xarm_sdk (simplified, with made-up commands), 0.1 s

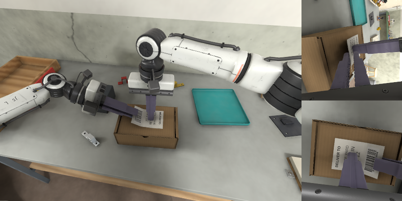R 457 29 920, -10 0 -99, 1 100 0, 0. L 456 91 931, -1 -90 -44, -1 -44 90, 10. Base. Head 4 48. Camera 148 6 1353, 66 5 -75, 8 -100 0
right.set_servo_cartesian([457.3, 29.2, 919.6, -179.9, -6.0, 179.3])
right.set_gripper_position(0)
left.set_servo_cartesian([456.3, 91.5, 930.8, 116.2, 0.0, -0.9])
left.set_gripper_position(66)
base.move(0.0, 0.0, 0.0)
head.move(4.5, 48.5)

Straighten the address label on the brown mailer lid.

right.set_servo_cartesian([457.4, 29.0, 913.9, -179.9, -5.9, 179.3])
right.set_gripper_position(3)
left.set_servo_cartesian([456.3, 92.1, 931.3, 116.1, 0.0, -0.9])
left.set_gripper_position(96)
